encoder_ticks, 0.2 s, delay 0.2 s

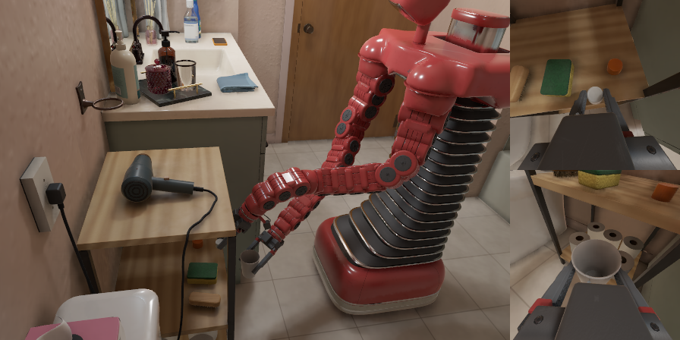R joints -8 9 -13 9 -40 -2 16, 657 177 360, 75 43 -50, 50 -87 0, 66. L joints 43 11 -31 14 -38 -23 -19, 761 192 504, 60 -3 -80, -6 -100 0, 32. Torso joints 348. Camera 846 1103 1370, -18 -83 -53, -98 18 4
1952,2151,1902,2145,1589,2026,2231,66,2536,2170,1700,2212,1611,1791,1837,32,348

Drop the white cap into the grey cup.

1955,2151,1900,2144,1595,2026,2221,61,2449,2121,1729,2287,1682,1727,1516,0,348
